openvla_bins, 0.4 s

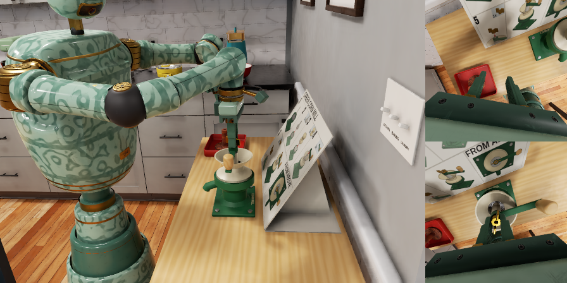R 57 -1 950, 6 92 39, -23 39 -89, 18. L 55 -118 1191, 31 91 27, -64 41 -65, 44. Base. Camera 567, -5 -92 -39

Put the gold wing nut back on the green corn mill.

128 128 128 127 129 128 64 128 128 128 128 128 128 102 128 128 128
